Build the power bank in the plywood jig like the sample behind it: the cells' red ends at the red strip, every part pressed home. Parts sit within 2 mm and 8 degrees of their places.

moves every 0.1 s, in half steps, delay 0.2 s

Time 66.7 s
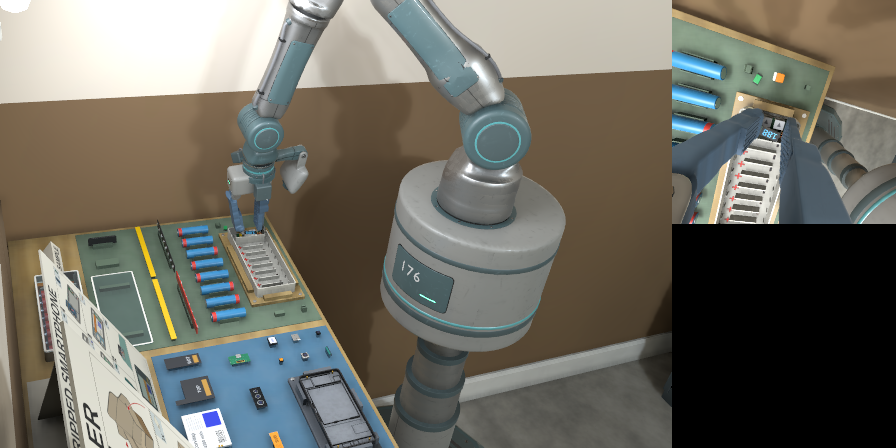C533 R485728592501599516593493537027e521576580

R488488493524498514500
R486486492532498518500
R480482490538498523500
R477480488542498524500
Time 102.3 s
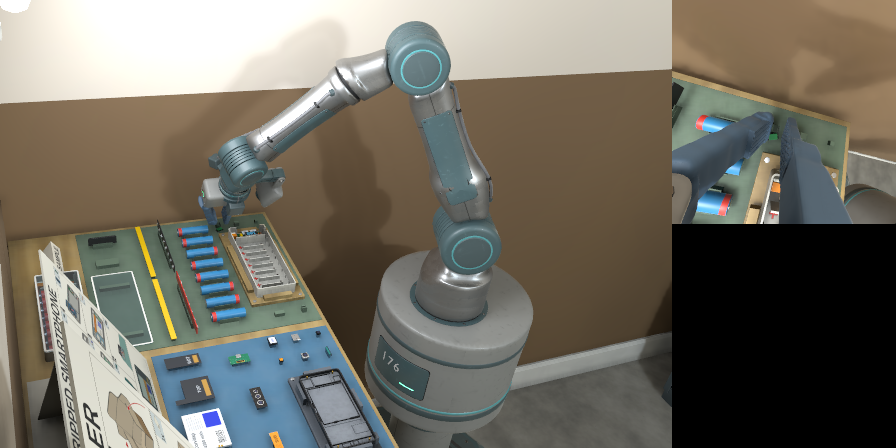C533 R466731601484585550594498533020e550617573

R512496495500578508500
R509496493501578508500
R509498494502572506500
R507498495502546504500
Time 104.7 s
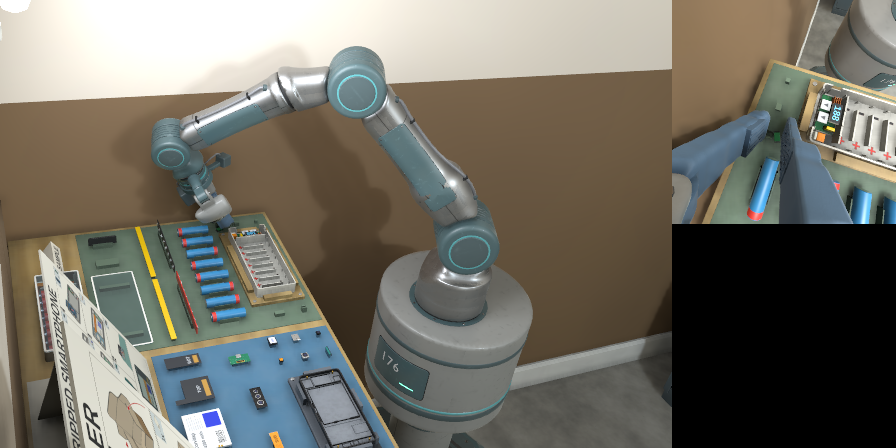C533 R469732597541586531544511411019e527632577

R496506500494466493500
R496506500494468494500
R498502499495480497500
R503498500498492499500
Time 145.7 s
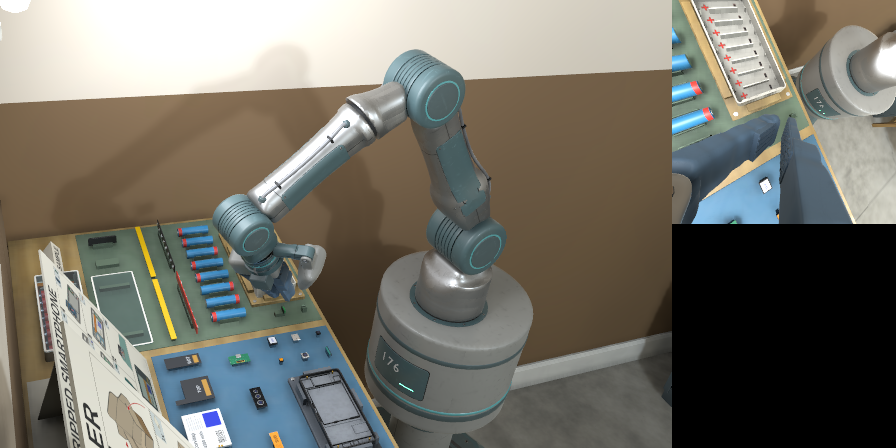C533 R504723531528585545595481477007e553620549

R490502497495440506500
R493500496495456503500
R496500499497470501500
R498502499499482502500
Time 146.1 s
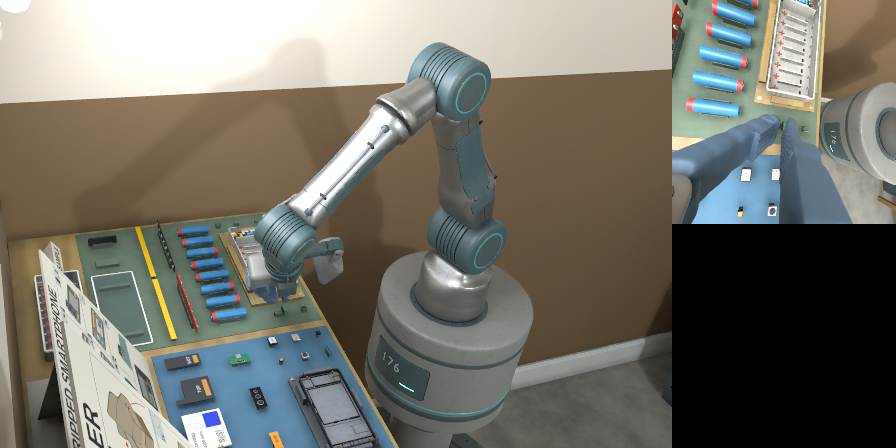C533 R502724530499587549595485527007e562616550

R500508500
R502508501
hold
hold
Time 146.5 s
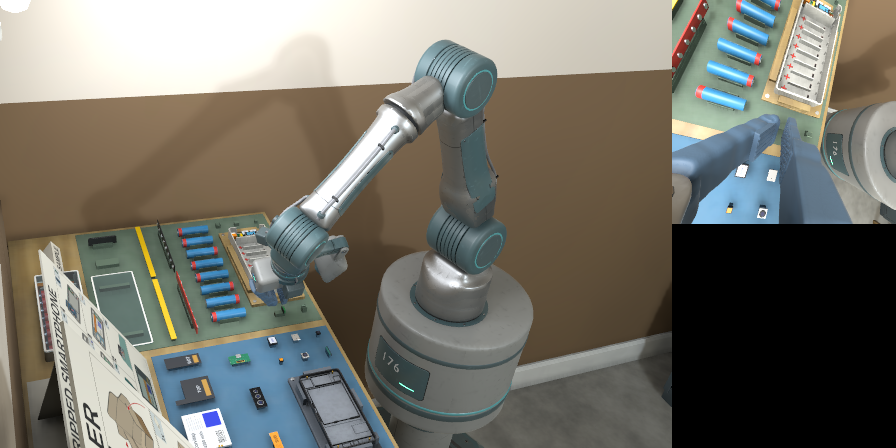C533 R501725530493587548591486538007e565615550

R502498501
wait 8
R501498503
hold
hold
hold
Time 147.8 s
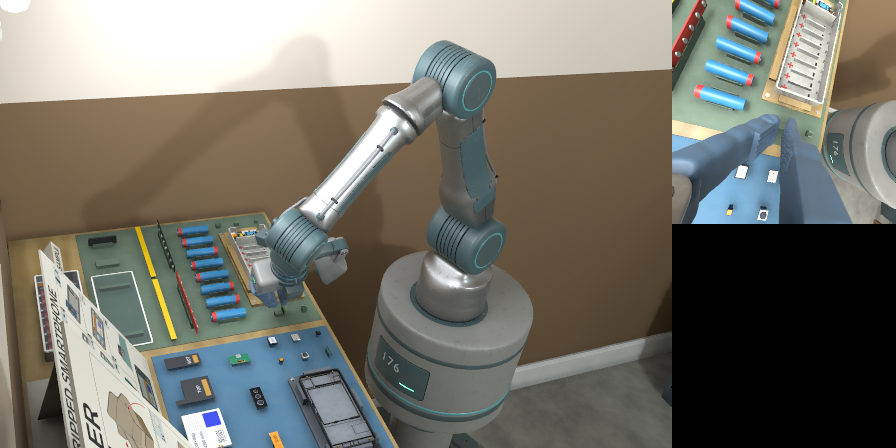C533 R501726530493587548592486538007e565615550

R509512527
R516528548
R514536538
R506534514
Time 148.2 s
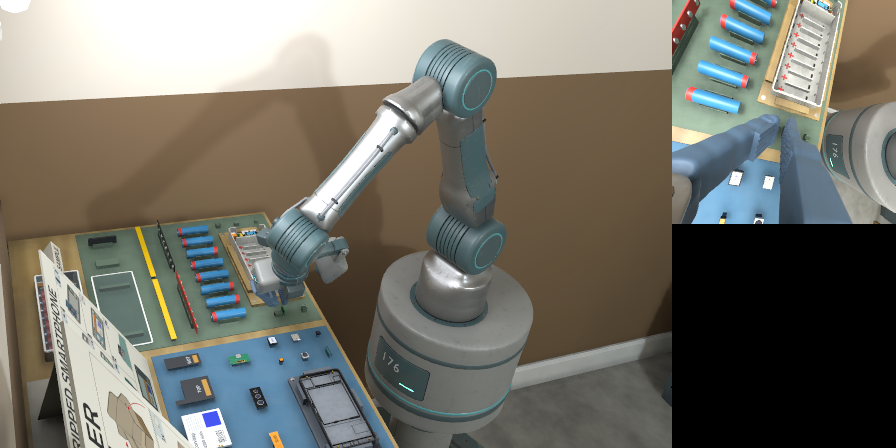C533 R503729535493587548592486538007e565614552

R502526501500498500500
R502514501
R500504500
R498500499
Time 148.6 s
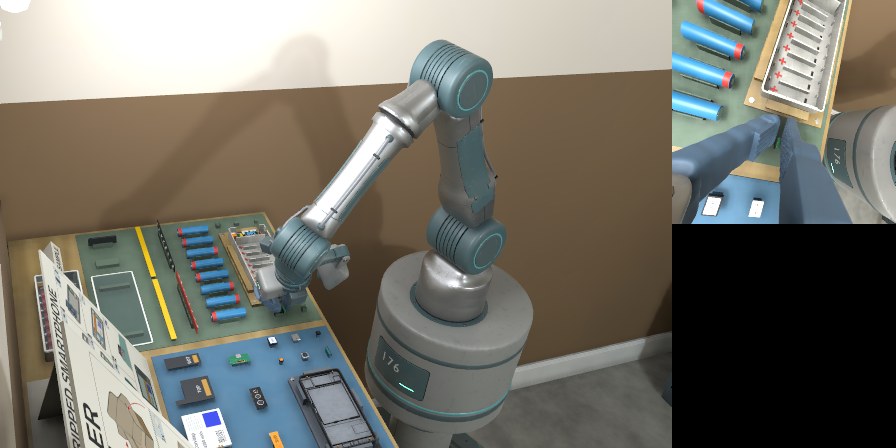C533 R503735537493587548591486539007e563615551

R498500499
hold
hold
R498500499500500500497
hold
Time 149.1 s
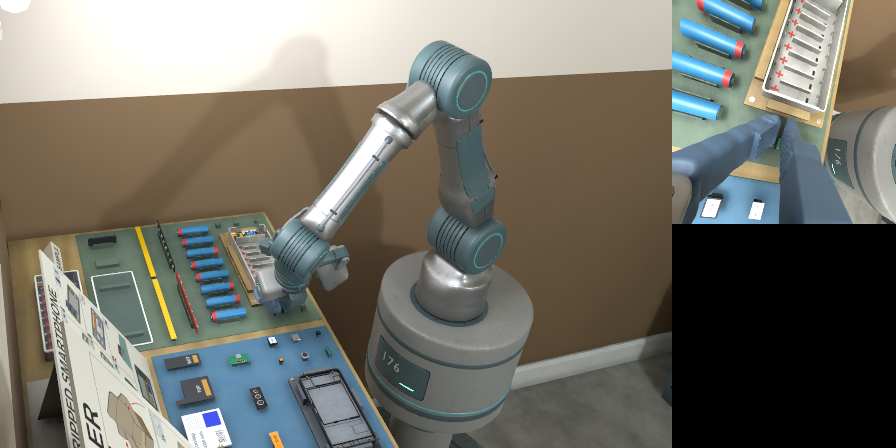C533 R503735537493587548591486539007e563615551

hold
hold
hold
hold
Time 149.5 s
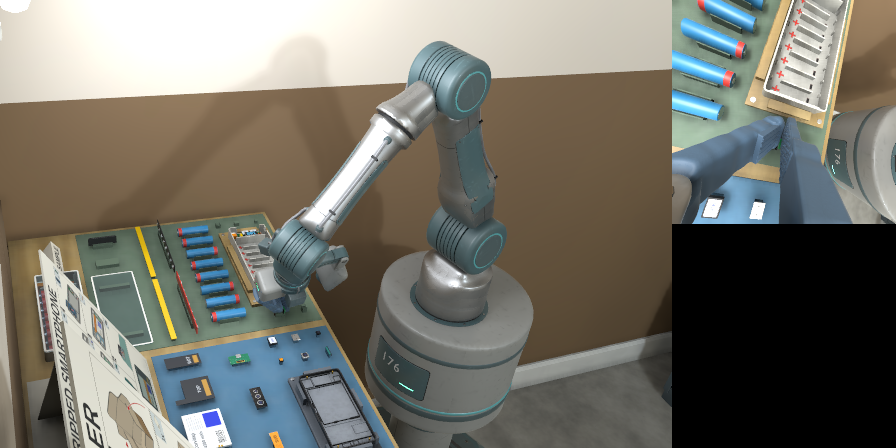C533 R503735537493587548591486539002e562615550

R502496501
R502492501
R504474502
R504458502
R504450502
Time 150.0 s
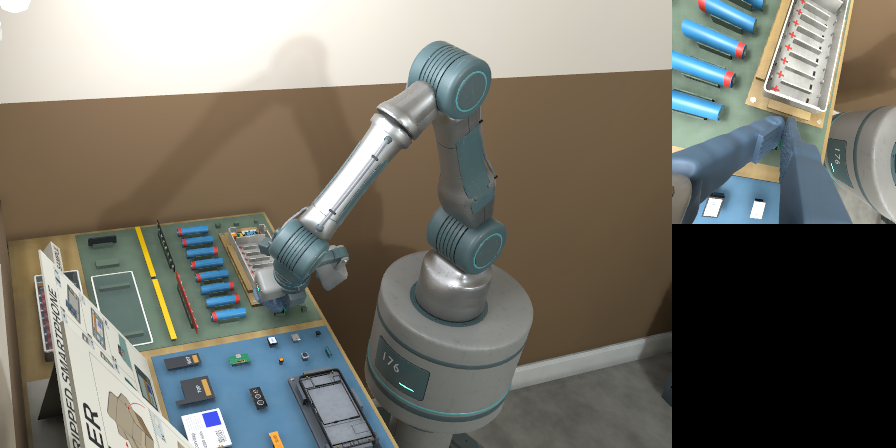C533 R503734537493587548591486539002e563615551

R500452504
R495466527501502498500
R491482554505502496500
R484490579508502493500
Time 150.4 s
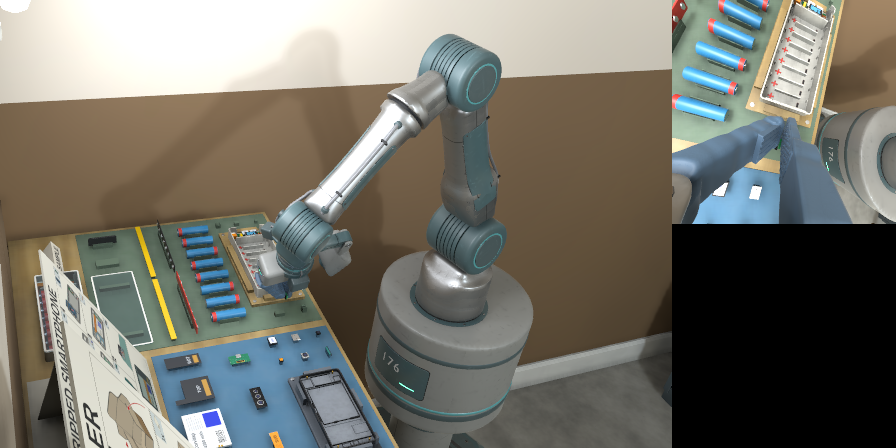C533 R503724537493588548591486539002e568612556

R480488596510502489500
R479488604510502489500
R479492607512502491500
R479496605512502491500
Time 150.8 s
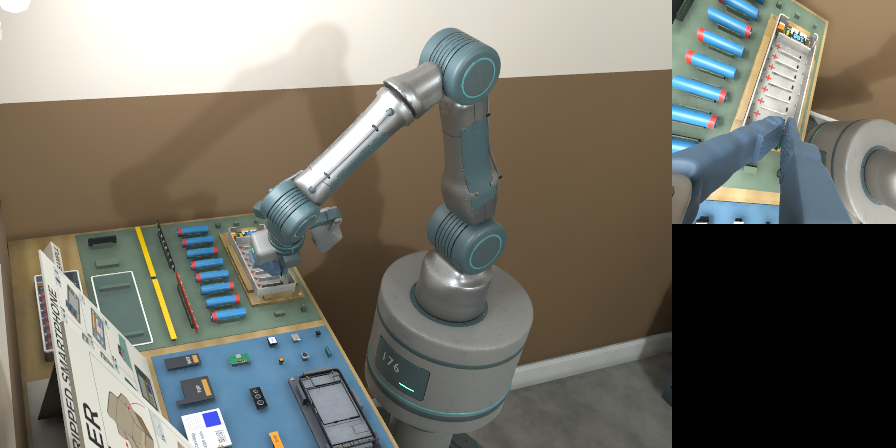C533 R500722552498586552591480537002e567612559

R478498605512502491500
R477502604511502493500
R478506601511502493500
R483506583510502495500
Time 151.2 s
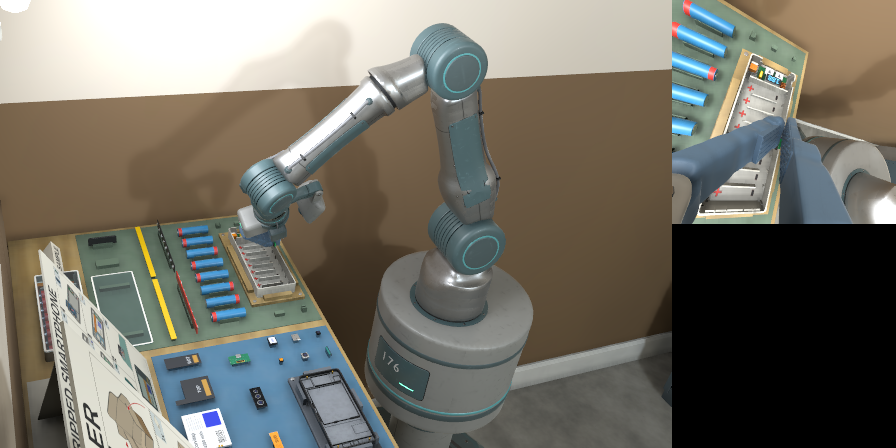C533 R495722575506581558589470533002e563613564

R489504564508502495500
R493502545507500497500
R495502530506500499500
R499502513503500499500
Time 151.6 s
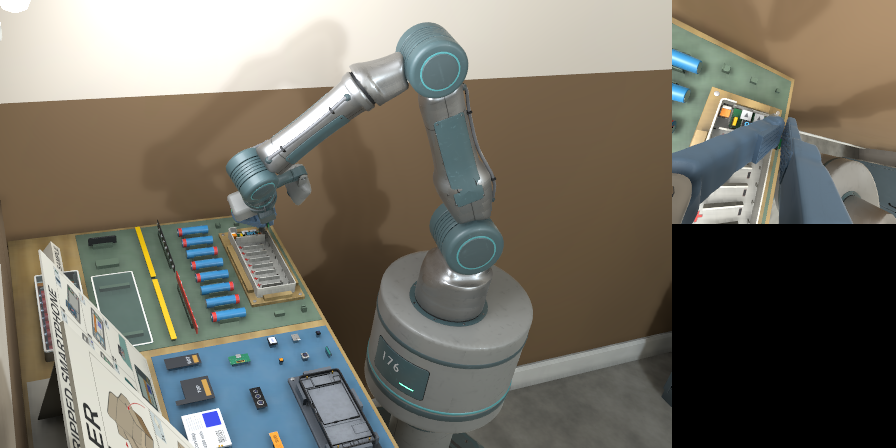C533 R490723594512577562588463529002e556615569

hold
R502498501
hold
hold
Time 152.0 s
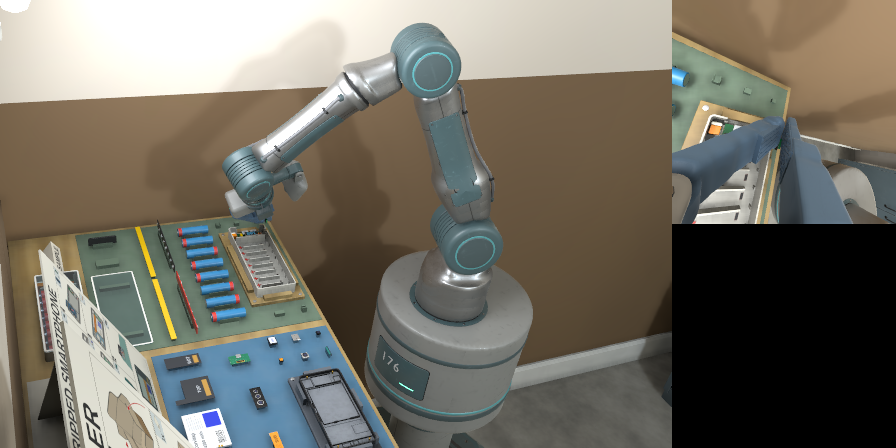C533 R489724597512576564588462529002e554615569

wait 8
R504498498
hold
hold
hold
R503510499
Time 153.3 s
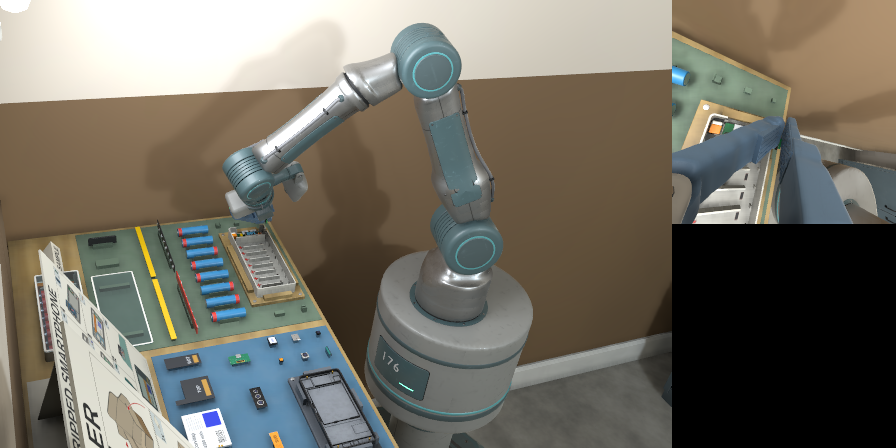C533 R489724597512576564588462529002e554615569

R503520499
R503518499
R503510499
R503506499
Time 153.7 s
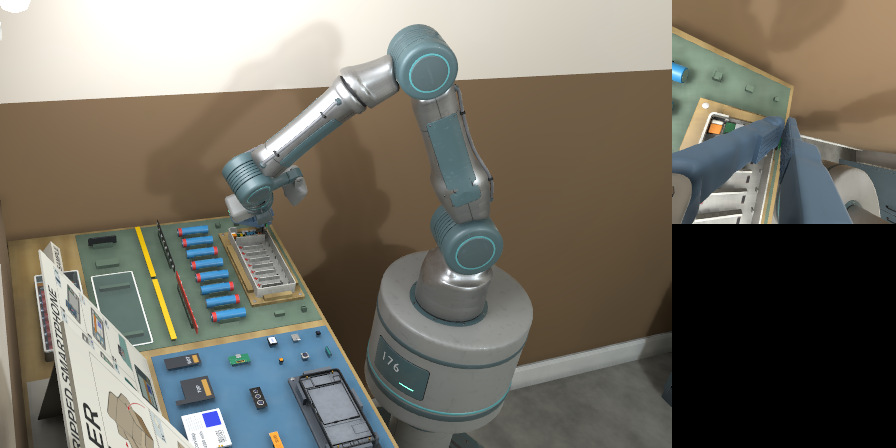C533 R489727597512576564588462529002e553616568

R503504499
hold
hold
R504498500
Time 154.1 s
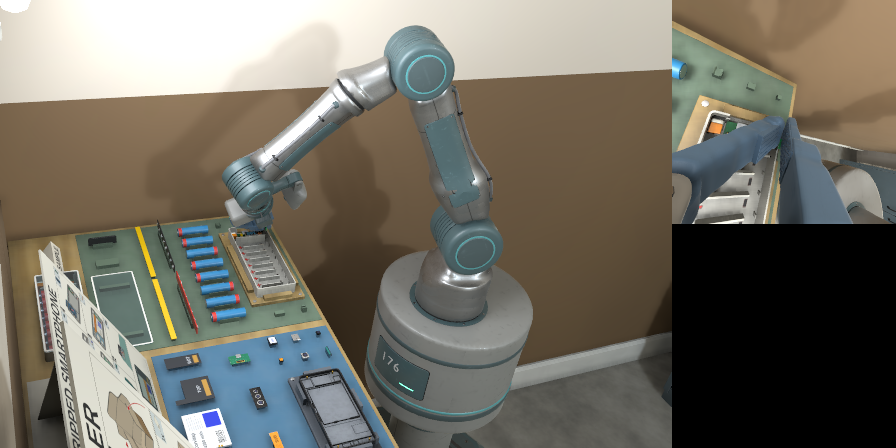C533 R490729597512576564588462529002e552616568

R507498500
hold
hold
R504498500496500500500
R503500499492500497500
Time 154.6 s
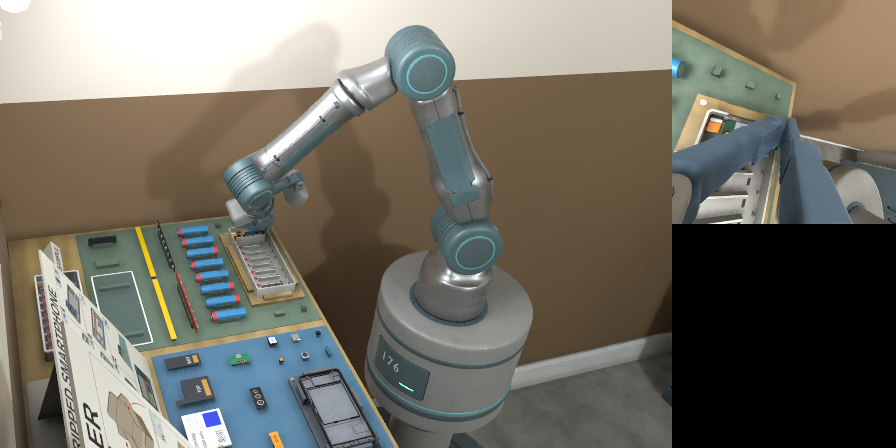C533 R490729597512576564588462529002e552616568

R503502499490500496500
R503504499492500497500
R503504499493500500500
R503502499492500502500
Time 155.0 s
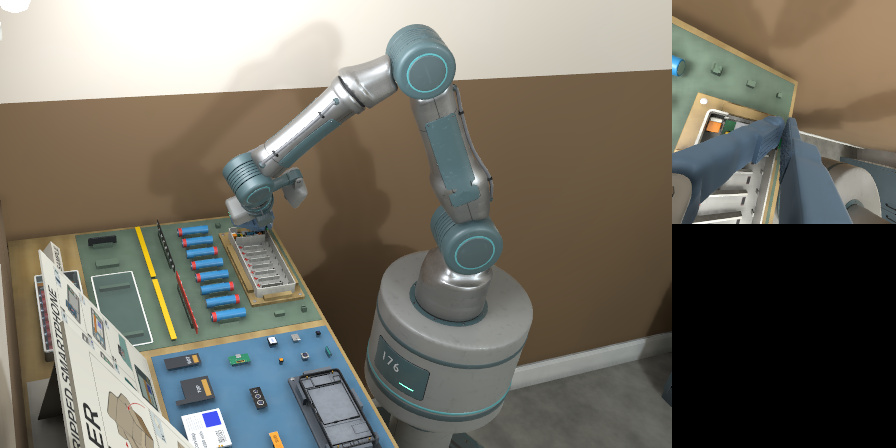C533 R490729597513579560587462531002e552616569

R503502499491500506500
R503504499493500507500
R503502499497500505500
hold
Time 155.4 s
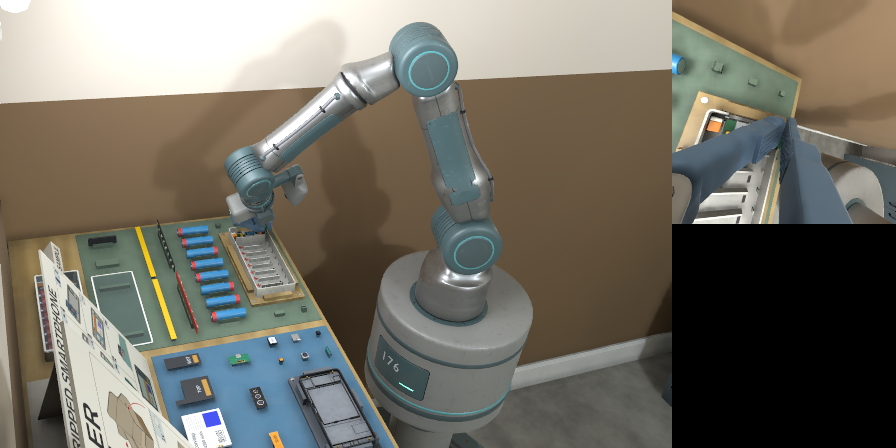C533 R490730597512583555588465533002e554615571

hold
R504500500500500500506
hold
R504498500
R504490500
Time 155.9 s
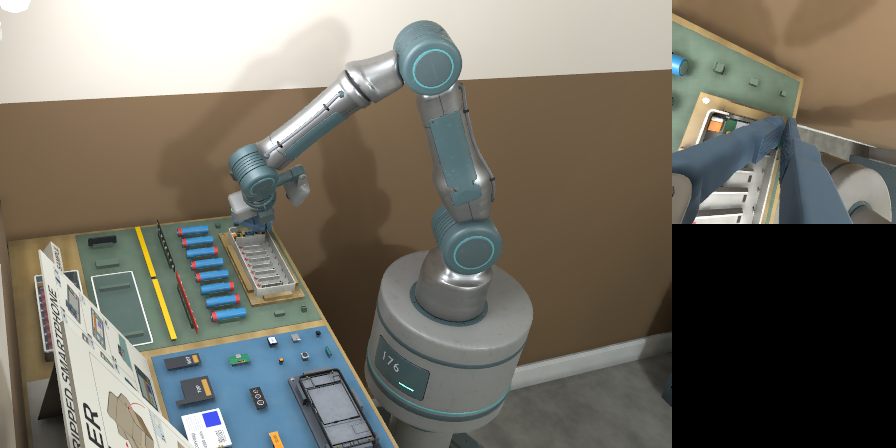C533 R490731597510584554589468533002e555615571

R499492497498498508500
R494490494493498519500
R496486491489498526500
R495484488488498530500
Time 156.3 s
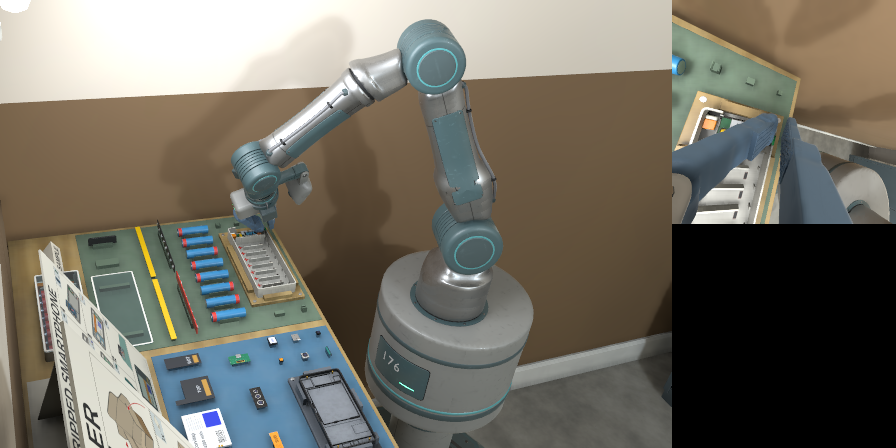C533 R491729597509584553589469534010e557614571

R493484487489498530500
R492482485489496528503
R487480481492496523503
R483476479495498511497
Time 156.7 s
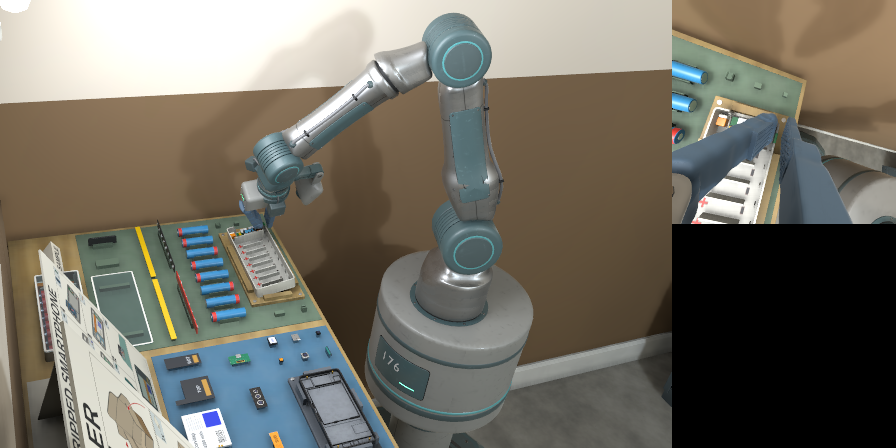C533 R490727595491588547592490537011e569610573

R480480476498500506500
hold
hold
hold
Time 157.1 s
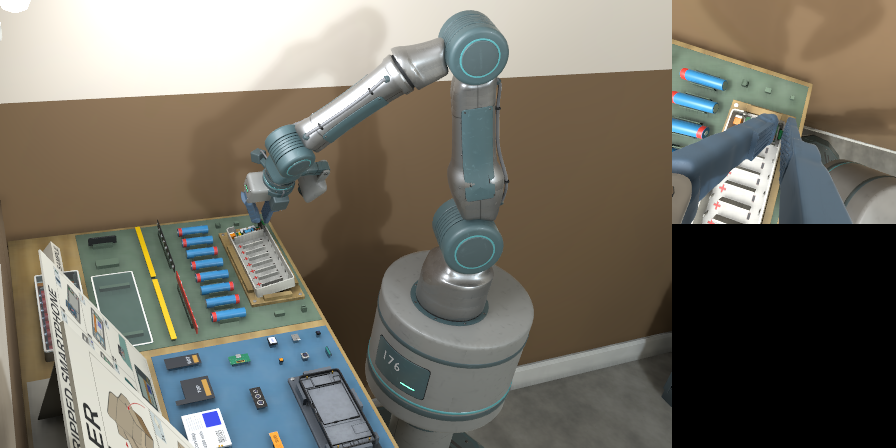C533 R488723593483588544593499538008e574609573

R489502485
hold
hold
hold
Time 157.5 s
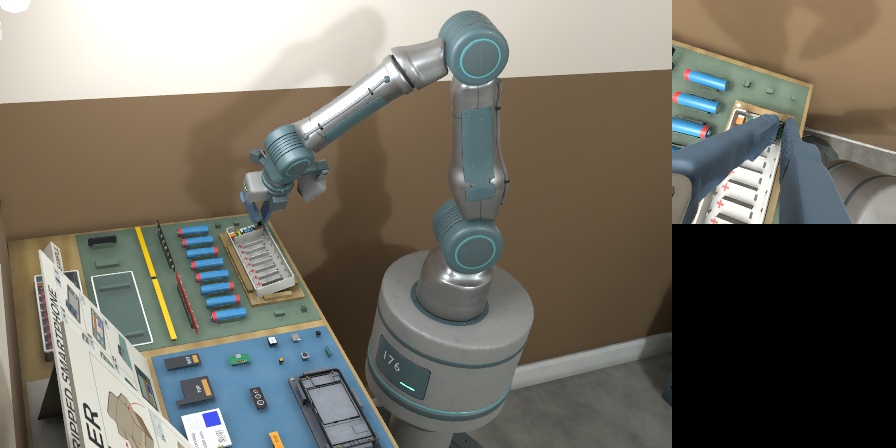C533 R487722592483588544592499538008e574609573

hold
hold
hold
hold
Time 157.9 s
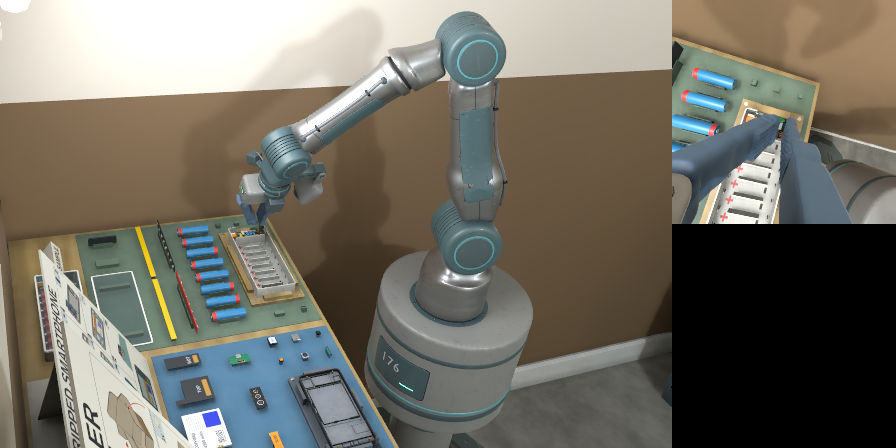C533 R486723591481588543592501538008e574609573

hold
R496498500
R488498504
R479498504
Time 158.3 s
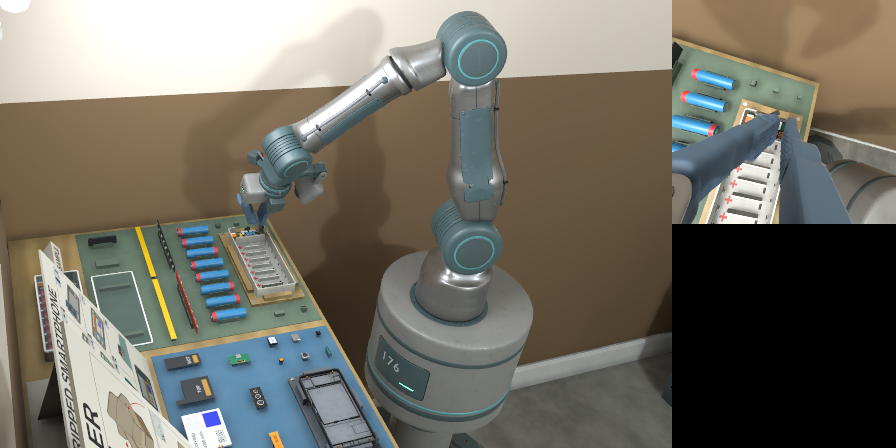C533 R486723591481588543592501538008e573609573

R477496504
R480496502
R483498504
R490498503
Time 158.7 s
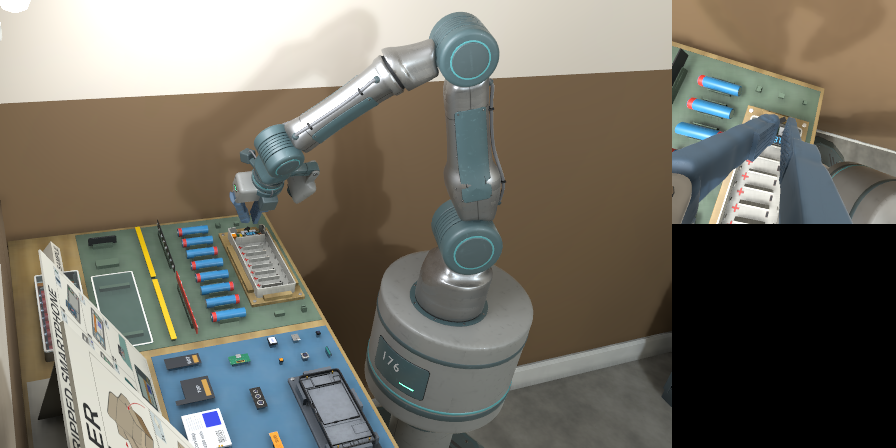C533 R482723591482588543592501538008e570610573

R495496502
R498496499
hold
hold
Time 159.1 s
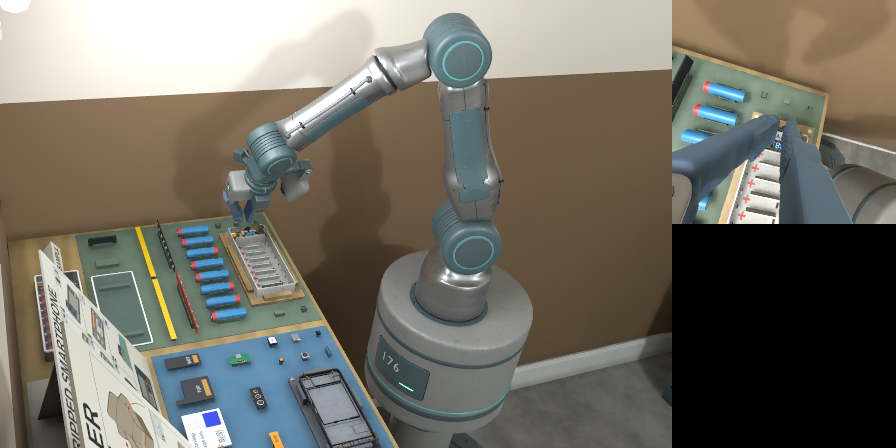C533 R479723592482588543592501538008e568610573

hold
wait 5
R503510514504508502500
R503524525509516504500
R502530524510514502500
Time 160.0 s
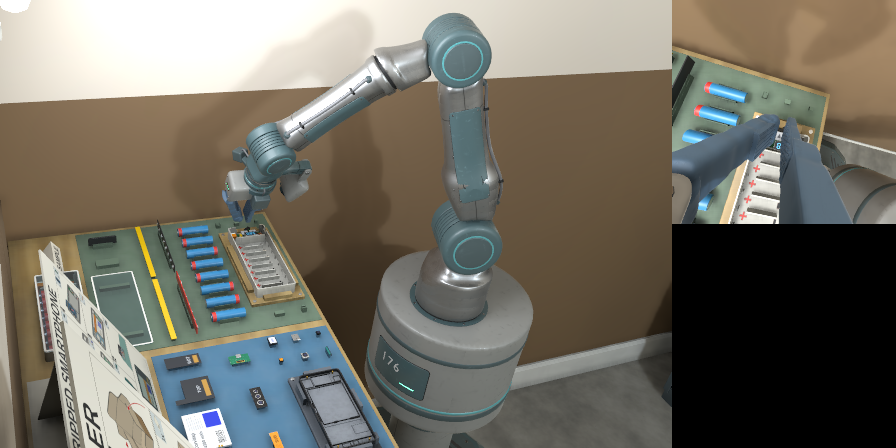C533 R478723592481588543592501538008e567610573

R503524516508510503500
R503512509
hold
R502500499
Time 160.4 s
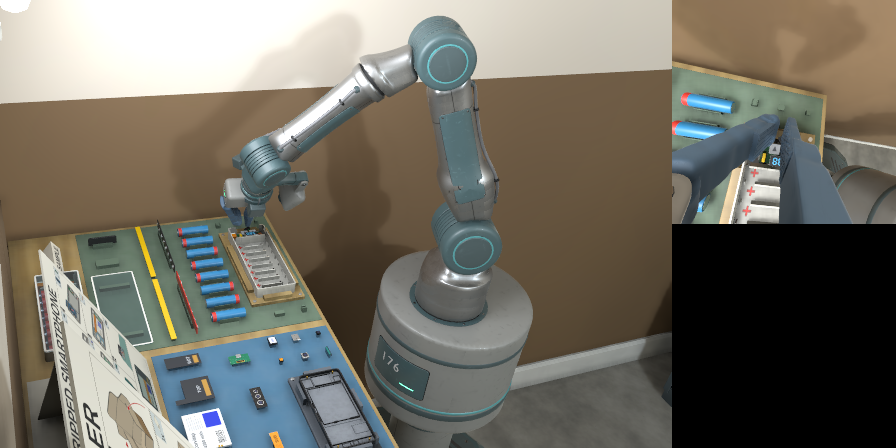C533 R478729597485585550596501529008e561613572

R502504499
hold
hold
R504500501500494500500
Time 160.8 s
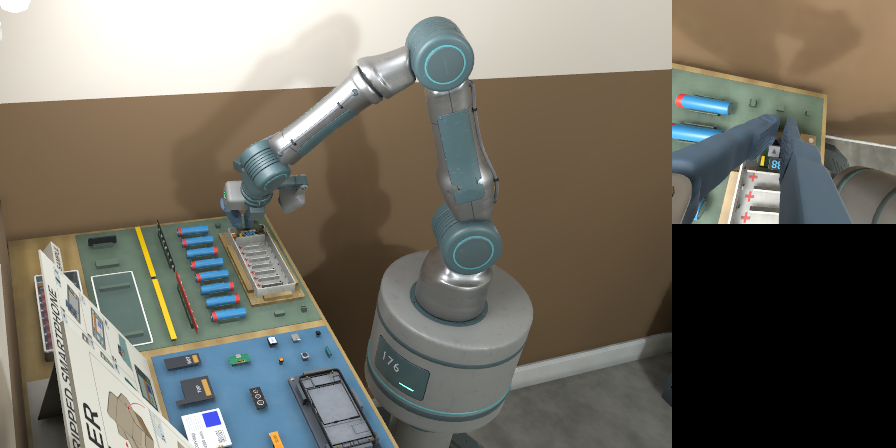C533 R478730597484585550596501529008e560613572

R503500503500486500500
R505500504500482500500
R505500504500484500500
R503500503500490500500
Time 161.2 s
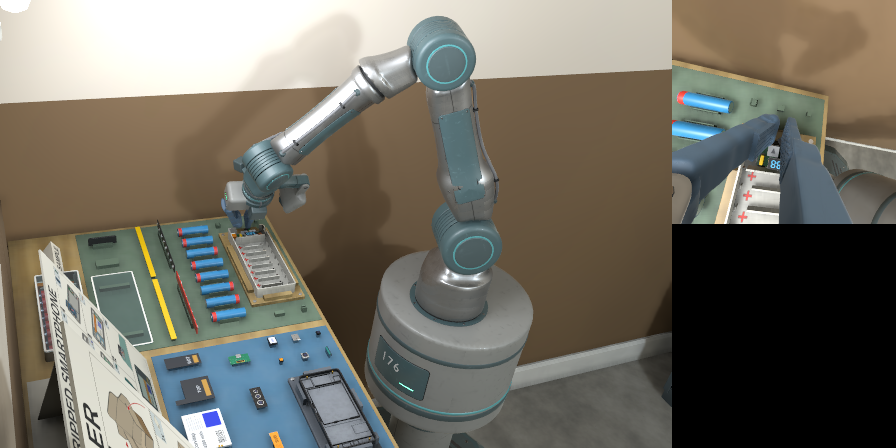C533 R478730597481585549594501535008e562612573

hold
hold
hold
hold
